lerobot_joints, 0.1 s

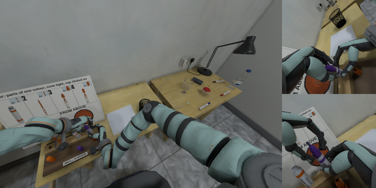R joints 84 5 -118 88 19 -106 -116, 468 141 68, 51 83 -24, 85 -52 0, 14, tips 13 24 104, 19 50 106, 3 51 105. L joints 67 71 -73 123 63 -46 45, 466 146 108, 2 -2 -100, -67 75 -3, 25, tips 12 -20 105, 18 -58 105, 4 -58 105. Torso joints 162. Base. Camera 198 -26 613, 62 -26 -74, -31 -95 8
{"right_j1.pos": 84.1, "right_j2.pos": 5.0, "right_j3.pos": -117.6, "right_j4.pos": 87.8, "right_j5.pos": 18.7, "right_j6.pos": -106.3, "right_j7.pos": -116.4, "right_grip.pos": 17, "right_thumb_x.pos": 13.0, "right_thumb_y.pos": 24.0, "right_thumb_z.pos": 104.5, "right_index_x.pos": 19.3, "right_index_y.pos": 50.0, "right_index_z.pos": 106.1, "right_middle_x.pos": 3.2, "right_middle_y.pos": 51.4, "right_middle_z.pos": 105.3, "left_j1.pos": 66.9, "left_j2.pos": 70.9, "left_j3.pos": -73.4, "left_j4.pos": 123.0, "left_j5.pos": 62.7, "left_j6.pos": -46.3, "left_j7.pos": 44.9, "left_grip.pos": 31, "left_thumb_x.pos": 12.4, "left_thumb_y.pos": -20.4, "left_thumb_z.pos": 104.9, "left_index_x.pos": 18.1, "left_index_y.pos": -58.4, "left_index_z.pos": 105.3, "left_middle_x.pos": 3.6, "left_middle_y.pos": -58.1, "left_middle_z.pos": 105.1, "t1.pos": 161.9, "forward.pos": 0.0, "left.pos": 0.0, "turn_left.pos": 0.0}

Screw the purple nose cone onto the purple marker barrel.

{"right_j1.pos": 84.1, "right_j2.pos": 5.0, "right_j3.pos": -117.6, "right_j4.pos": 87.8, "right_j5.pos": 18.7, "right_j6.pos": -106.3, "right_j7.pos": -116.3, "right_grip.pos": 0, "right_thumb_x.pos": 17.1, "right_thumb_y.pos": 43.0, "right_thumb_z.pos": 97.5, "right_index_x.pos": 17.3, "right_index_y.pos": 37.0, "right_index_z.pos": 100.1, "right_middle_x.pos": 3.4, "right_middle_y.pos": 45.2, "right_middle_z.pos": 102.3, "left_j1.pos": 60.8, "left_j2.pos": 65.6, "left_j3.pos": -67.3, "left_j4.pos": 128.4, "left_j5.pos": 51.0, "left_j6.pos": -71.5, "left_j7.pos": 84.8, "left_grip.pos": 31, "left_thumb_x.pos": 12.5, "left_thumb_y.pos": -20.6, "left_thumb_z.pos": 104.9, "left_index_x.pos": 18.1, "left_index_y.pos": -59.1, "left_index_z.pos": 105.3, "left_middle_x.pos": 3.6, "left_middle_y.pos": -58.2, "left_middle_z.pos": 105.1, "t1.pos": 162.0, "forward.pos": 0.0, "left.pos": 0.0, "turn_left.pos": 0.0}
